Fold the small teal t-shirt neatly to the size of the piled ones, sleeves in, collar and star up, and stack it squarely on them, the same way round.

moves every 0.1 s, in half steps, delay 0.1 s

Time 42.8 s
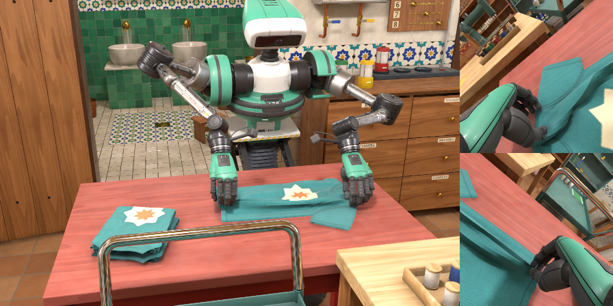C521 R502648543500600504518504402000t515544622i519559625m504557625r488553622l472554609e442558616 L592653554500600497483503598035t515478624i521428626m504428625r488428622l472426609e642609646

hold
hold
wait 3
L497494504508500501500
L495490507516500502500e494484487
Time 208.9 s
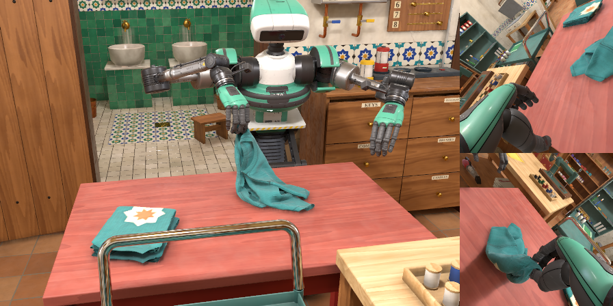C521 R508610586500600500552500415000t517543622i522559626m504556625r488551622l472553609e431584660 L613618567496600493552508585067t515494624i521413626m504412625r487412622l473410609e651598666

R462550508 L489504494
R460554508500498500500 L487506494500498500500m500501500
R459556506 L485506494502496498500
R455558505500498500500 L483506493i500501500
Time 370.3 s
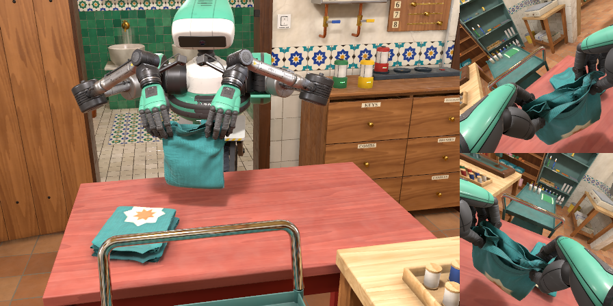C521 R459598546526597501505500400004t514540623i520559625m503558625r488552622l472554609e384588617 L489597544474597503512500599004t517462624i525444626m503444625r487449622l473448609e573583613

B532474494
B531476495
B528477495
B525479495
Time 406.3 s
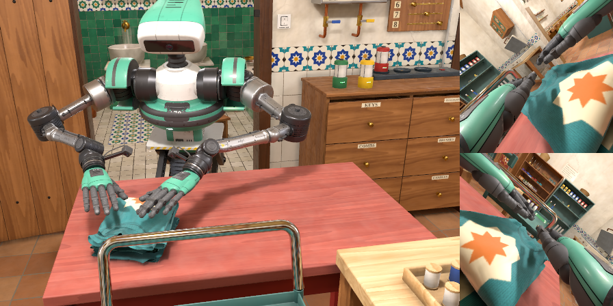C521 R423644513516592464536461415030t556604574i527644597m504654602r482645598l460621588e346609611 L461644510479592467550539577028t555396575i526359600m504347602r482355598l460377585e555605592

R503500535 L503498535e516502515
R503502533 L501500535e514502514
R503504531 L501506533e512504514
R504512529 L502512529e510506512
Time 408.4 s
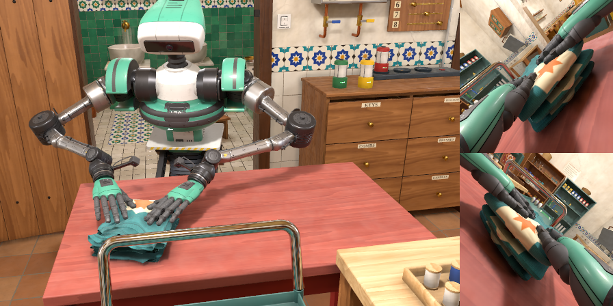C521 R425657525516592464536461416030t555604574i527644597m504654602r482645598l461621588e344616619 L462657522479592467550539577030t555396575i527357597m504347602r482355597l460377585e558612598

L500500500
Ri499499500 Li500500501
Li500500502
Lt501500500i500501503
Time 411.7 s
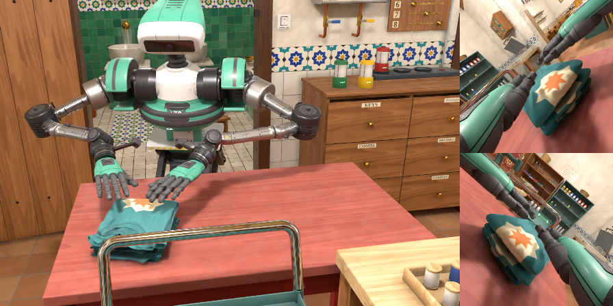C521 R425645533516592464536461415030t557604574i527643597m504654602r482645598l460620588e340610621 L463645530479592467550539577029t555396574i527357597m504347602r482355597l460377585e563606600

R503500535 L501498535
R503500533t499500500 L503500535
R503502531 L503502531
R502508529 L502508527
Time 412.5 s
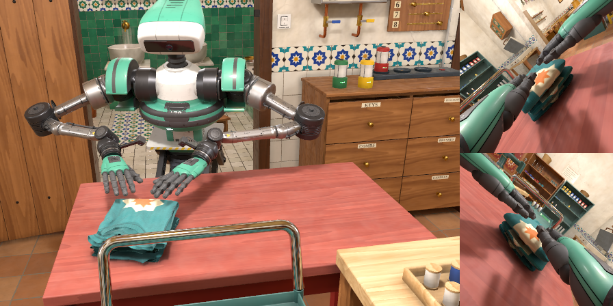C521 R426649545516592464536461415030t555604574i527643597m504654602r482645598l460621588e337611628 L464649542479592467550539577029t555396574i527357596m504347602r482355597l460377585e567609606

R501526506 L501526508
R501524504 L499524504
R501524504 L500524502
R500524502 L500524502
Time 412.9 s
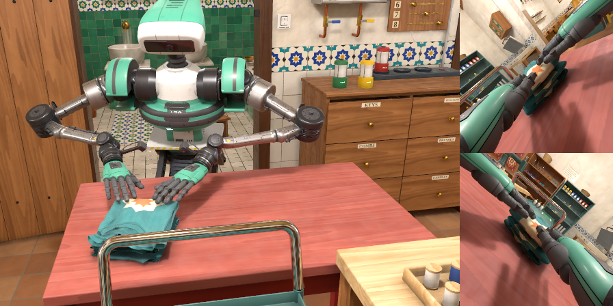C521 R426653546516592464536461416030t555604574i527643597m504654602r482645598l460621588e337613629 L464653543479592467550539577029t555396574i527357597m504347602r482355597l460377585e567611607

R500522502 L502522502
R500520502 L500520502e498502500
R500518502 L500518500
R500510500 L500510500
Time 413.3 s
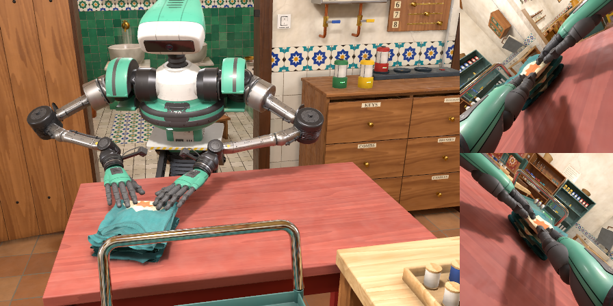C521 R426658547516592464536461416030t555604574i527644596m504654601r482645598l460621588e337615630 L464658543479592467550539577030t555396574i527357596m504346601r482355597l460377585e566612607

hold
Rm500499501
R500502500i499499501 Li500500501m500502502
Rm500498502 Lm500502503r500501501
hold
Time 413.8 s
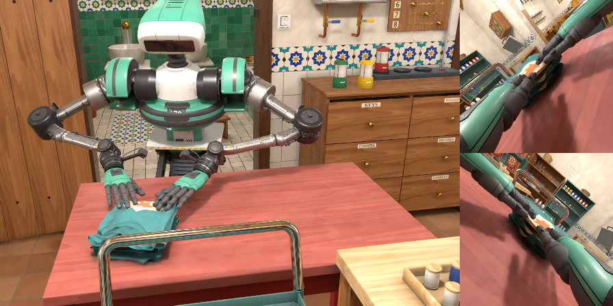C521 R426659547516592464536460416030t555604574i527644596m504654601r482645597l460621588e338615630 L464659544478592467550540577030t555396574i527356596m504345600r482354597l460377585e566612608

Lm500503503
Rm501498502 Li500501501m500503503r500502502
R500500500i500498502l500499500 L500498500m500503503
R500490500 L500488500
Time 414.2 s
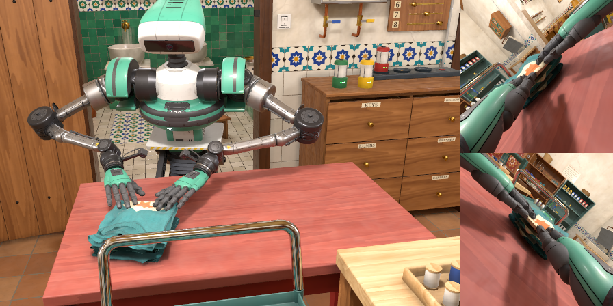C521 R426659547516592464536460416030t555604574i526644596m504654601r482645597l460621588e338615630 L464658544478592467550540577030t555396574i527356597m504346601r482355597l460377585e566612608

R500478500e495484491 L500478500
R500468500l499504495 L500470500
R500464500 L500466500r500499500
R500462500i500501500m500501499 L500462498m500499499r500499499
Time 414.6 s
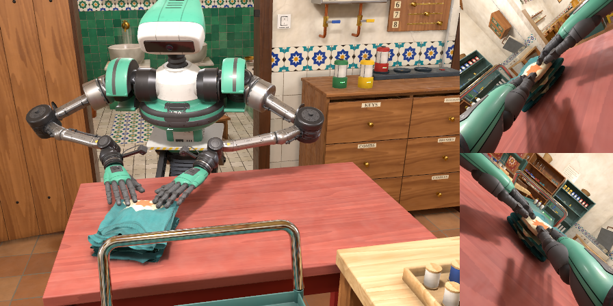C521 R426654547516592464536461415028t555604574i526642598m505652603r482645597l461619590e337612629 L464654544479592467550539577028t555396574i527357597m504348604r482356598l460377585e567610607

R500460500i500501499 L500462500m500498498
R500460500502502500500 L500460500500498500500
R500458500502504500500i500501498 L500460500502496498500r500501500
R500458498506508501500i500502497 L498456498506492499500r500501500
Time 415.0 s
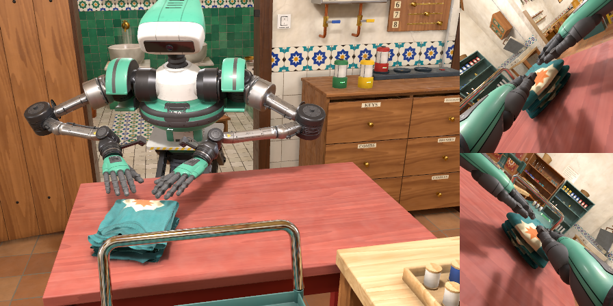C521 R426646547515592465535461415028t555604574i526641600m505653602r482645598l460620588e336609628 L464646543479592467550539578029t555396574i527357597m504347602r483358601l460377585e567608606

R499456496510512502500 L501456496509488497500r500497496e491478478
R495456493512514502500 L503456494511486496500
R493456493512514502500 L505456491513486496500
R489456490512514504500 L506456489513486496500
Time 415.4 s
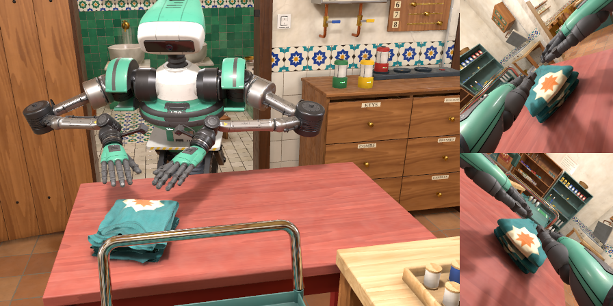C521 R426639546512594469529467410028t555604574i526641600m505653602r482645598l460620588e337608624 L464638543483594471544534583029t555396574i527357597m504347602r483359603l460377585e566604602

R488454486514514504500 L508454485513486496500
R486454484514516502500 L511454481511484496500
R484456483512516502500 L514456478511484496500
R481458481512516502500 L516458478513486496500
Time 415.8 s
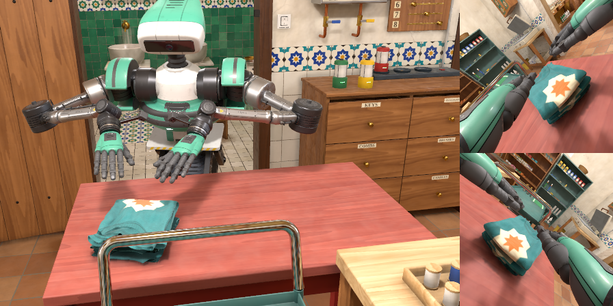C521 R423630544507597477520476405028t555604574i526641600m505653602r482645598l460621588e340605618 L466629540489597478536525590029t555396574i527357597m504347602r483359602l460377585e562601597

R477458478512514502500e512476474 L518458476513486496500
R477458476512514502500e512474476 L518458474511486496500
R477460476512514502500 L518462474511486496500
R477462478512512502500l500502497 L518462474510486498500
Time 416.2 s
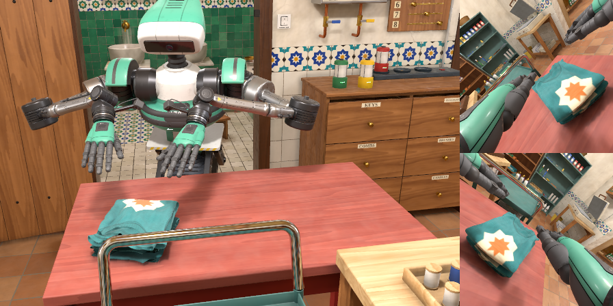C521 R418620539504599486509485401028t555604574i526641600m505653602r482645598l460621588e343600611 L470620534494599487526514596029t555396574i527357597m504347602r483359602l460377585e558595592

R475468478510512502500 L520466473510486498500
R475468476510512504500 L520468473509488495500
R475470476510512504500 L518472473509488495500
R477472478508512501500 L518472474509490497500
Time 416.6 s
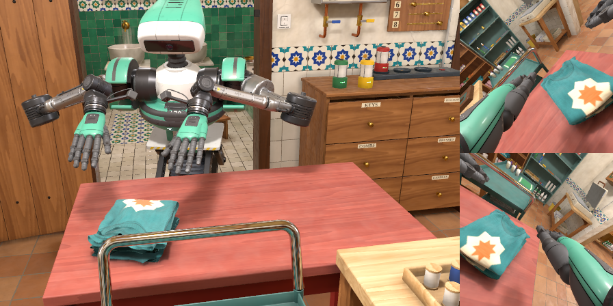C521 R413614535502600492501492400028t555604574i526641600m505653602r482645598l461620588e345597608 L474614530497600493518507598029t555396574i527357597m504347602r483359602l460377585e555593590

R477476478508510501500 L518474474507490497500
R479476481508508501500 L518478476507490497500
R480480483506508501500 L515482480506492499500
R489488490 L508488489
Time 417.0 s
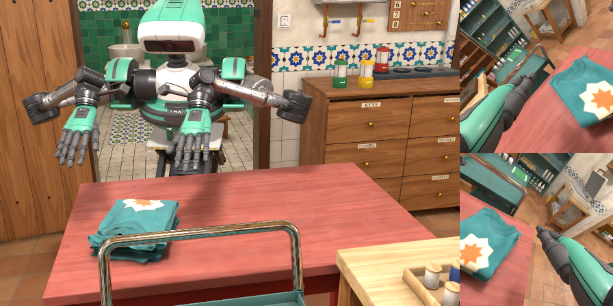C521 R408609531501600499494499400028t555604574i526641600m505653602r482645598l461620588e348594604 L478609524500600499511501599029t555396574i527357597m504347602r483359602l460377585e552590587

hold
L500498500
hold
Lt501501500r500499499
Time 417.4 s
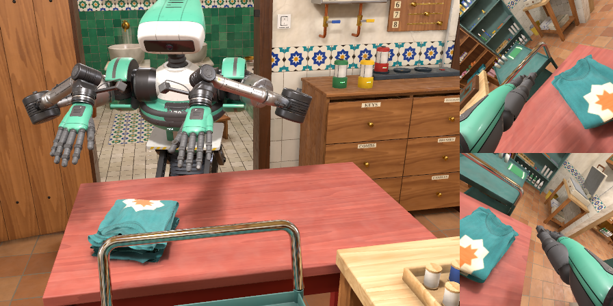C521 R407607529500600500492500400028t555604574i526641600m505653602r482645598l461620588e348593604 L479608523499600500509500600029t555396574i527357597m504347602r483359602l460377585e551589587

Lt512510506i499505506m500503503r500499498
Lt523535522i497516515m500515512r501503502l501502502
Lt512565539i495525520m500529518r502512509l503504505
Lt476586544i495531520m499531516r504525515l507510511
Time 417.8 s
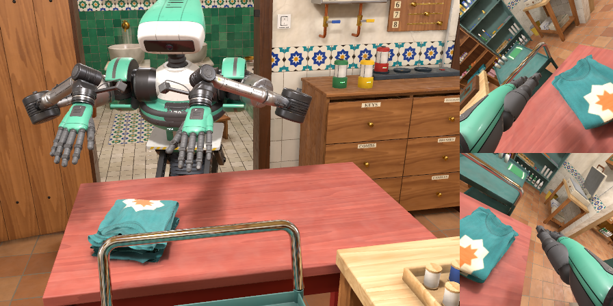C521 R407608529500600500492500400028t555604574i526641600m505653602r482645598l461621588e348593604 L479608523499600500509500600039t573416587i525367608m504356611r484363606l461378586e551589587

Lt442582528m500528510r503524512l510518516
Lt451550511i499513506m500519505l508513511
Lt468527499r501508502
Lt486511497m500505501r501505501l501502502
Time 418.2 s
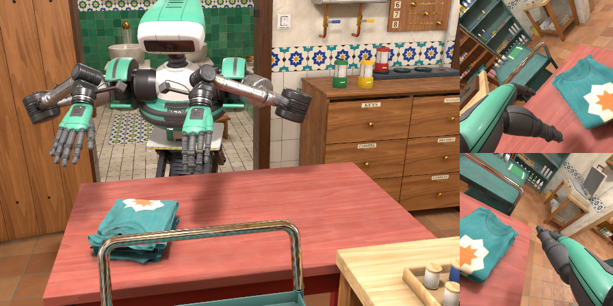C521 R407608529500600500492500400028t555604574i526641600m505653602r482645598l461621588e348593604 L479608523500600500509500600096t524504625i521394624m504391624r487389620l471394601e551589587

Ri500501499l499503497 Lt494506498
Rt505497502i500499502m499500501
Rt520479513i498489510m499493507r501497503 Lt500501500
Rt521450532i496477519m499479517r502488511l502497504
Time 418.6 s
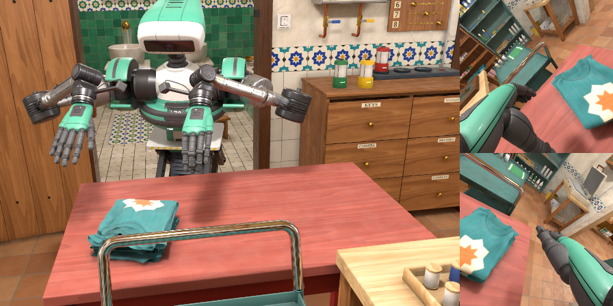C521 R407608529500600500492500400029t556603575i526641600m505654602r482645598l460623586e348593604 L479608523499600500509500600096t515512623i521395624m504394625r488393621l471396602e551589587

Rt496423544i496470520m500464519r504477518l505493508
Rt452410538i497479513m500465514r504468519l509486513
Rt442431519i498486507m500475507l509485512
Rt461463503r501485506
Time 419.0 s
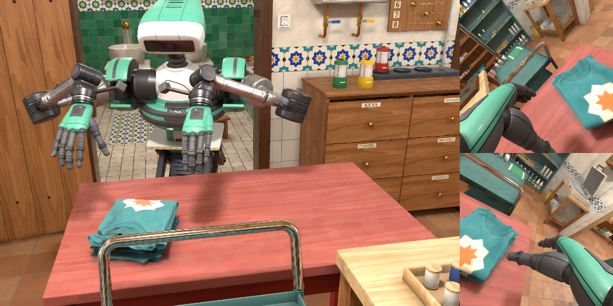C521 R407608529500600500492500400083t547514625i521610623m504614624r487616618l467613596e348593604 L479608523499600500509500600096t515512623i521395624m504394625r488393621l471396602e551589587

Rt486483497i500497501m500495501l503494504
Rt492494498
Rl502498502
hold
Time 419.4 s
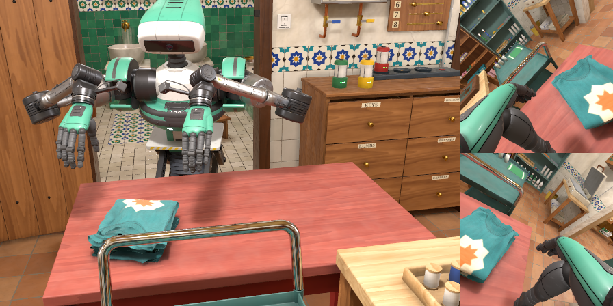C521 R407608529500600500492500400096t520488623i521603625m504607625r487607622l471604602e348593604 L479608523499600500509500600096t515512623i521395624m504394625r488393621l471396602e551589587

Rl501500500
Rl500501499
hold
hold
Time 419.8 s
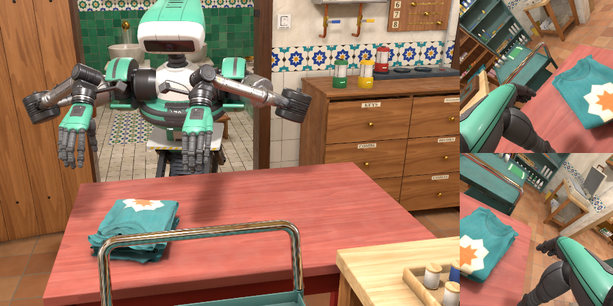C521 R407608529500600500492500400096t515488623i521603625m504606625r487607622l473602604e348593604 L479608523499600500509500600096t515512623i521395624m504394625r488393621l471396602e551589587

hold
hold
hold
hold
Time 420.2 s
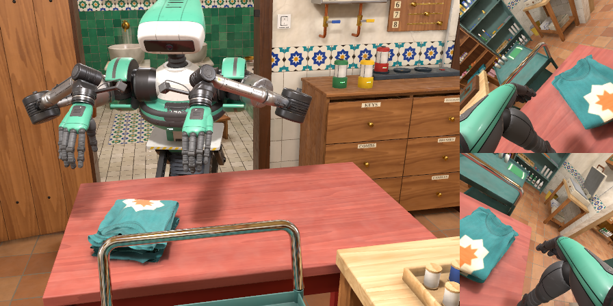C521 R407608529500600500492500400096t515488623i521603625m504606625r487607622l473601604e348593604 L479608523499600500509500600096t515512623i521395624m504394625r488393621l471396602e551589587

hold
hold
hold
hold
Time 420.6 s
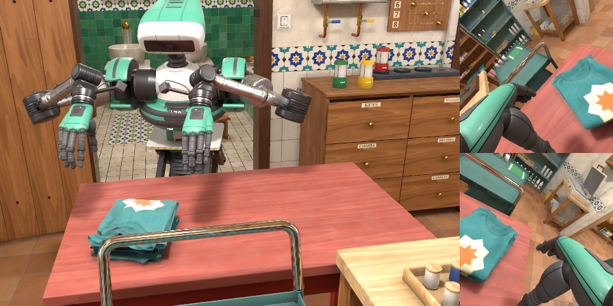C521 R407608529500600500492500400096t515488623i521603625m504606625r487607622l473601604e348593604 L479608523499600500509500600096t515512623i521395624m504394625r488393621l471396602e551589587

done
